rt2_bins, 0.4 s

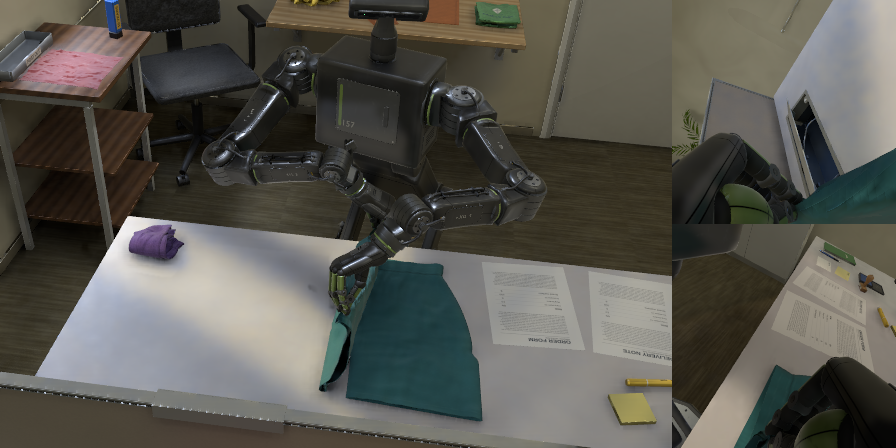R 221 98 870, -21 -6 -98, -26 97 0, 0, tips 13 39 125, 21 48 125, 3 51 126, -13 47 122, -28 49 109. L 636 194 973, 42 12 -90, -42 90 -7, 0, tips 14 -47 123, 23 -56 127, 4 -45 124, -13 -47 122, -28 -49 109. Base. Camera 1703 622 2027, -74 -32 -60, -42 91 4

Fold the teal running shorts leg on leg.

0 122 149 127 128 128 128 254 128 128 128 128 128 128 128 128 128 128 128 128 128 128 128 121 153 128 128 128 128 255 128 128 128 128 128 128 128 128 128 128 128 128 128 128 128 128 128 128
